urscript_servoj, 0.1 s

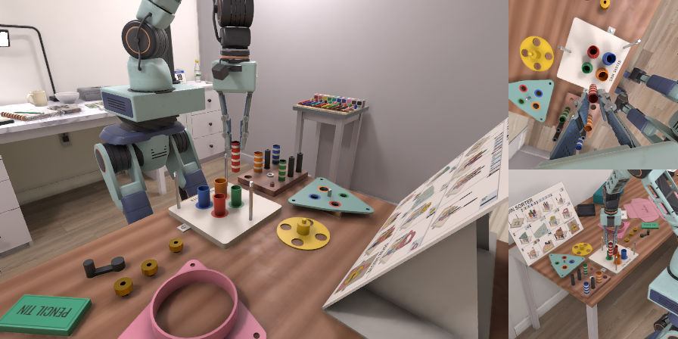R joints -35 31 -47 120 34 43 19, 438 -27 942, 0 0 -100, -79 -62 0, 21. Torso joints 388. Base. Camera 895 -495 1153, -59 70 -40, 76 65 2
servoj([-0.6179, 0.5406, -0.8202, 2.0993, 0.5900, 0.7463, 0.3246])
rq_move(217)
set_torso([0.388])
set_base([0.000, 0.000, 0.0000])

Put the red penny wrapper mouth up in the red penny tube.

servoj([-0.4906, 0.5917, -0.8316, 2.0010, 0.6014, 0.8105, 0.2189])
rq_move(220)
set_base([0.000, 0.000, 0.0002])
